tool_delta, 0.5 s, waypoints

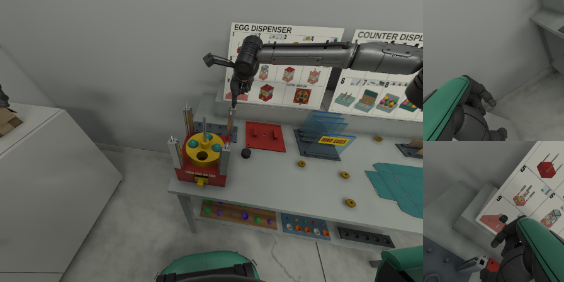R 92 332 506, -1 100 0, 16 0 99, 23, tips 15 20 124, 15 74 125, 6 43 74, -10 40 66, -21 39 60. L -480 206 268, 1 100 0, -15 0 -99, 24, tips 15 -20 124, 15 -74 125, 6 -44 74, -10 -40 66, -22 -39 60. Base. Head -6 41. Camera 1294, 1 75 66, 100 -1 0

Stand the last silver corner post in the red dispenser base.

R499498534501500500501t500500500i500499500m500500500l499500499 L500499500500500500501t500500500i500500500m500500499r500500499l500500500 B500500500 E501500
